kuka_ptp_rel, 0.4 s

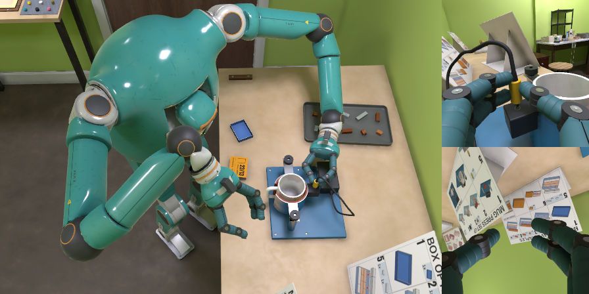R joints 81 61 -30 125 -117 101 149, 510 -171 376, 70 9 -71, -14 99 -1, 36, tips 0 -27 146, 12 26 147, -12 26 147. L joints 50 69 -73 95 -147 -41 -68, 496 154 128, 43 -90 2, -89 -42 -14, 6, tips 0 12 145, 12 -11 146, -12 -11 147. Torso joints 468. Base. Camera 742 -474 1262, -39 38 -84, 71 70 -2

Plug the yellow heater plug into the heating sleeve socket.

R: GRIP(36.0)
L: PTP_REL {A1 -0.21, A2 -0.55, A3 -0.15, A4 -0.73, A5 -0.17, A6 -0.37, A7 -0.17}
L: GRIP(0.0)
